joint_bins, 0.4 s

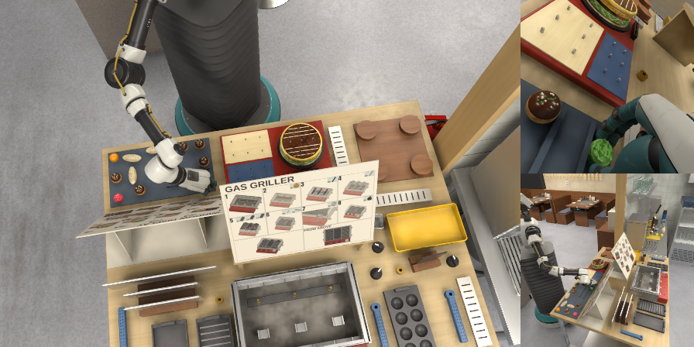R joints 4 57 68 92 -63 -67, 382 -554 21, 1 0 -100, 79 61 1, 26, tips 15 24 125, 24 65 126, 7 66 126, -10 40 66, -21 39 59. Torso joints 413. Base. Camera 900 -875 1538, -23 29 -93, 81 58 -2

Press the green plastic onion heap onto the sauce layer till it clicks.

128 128 128 128 128 128 24 129 141 124 128 125 126 127 124 126 128 128 125 129 128 126 128 128 128 128
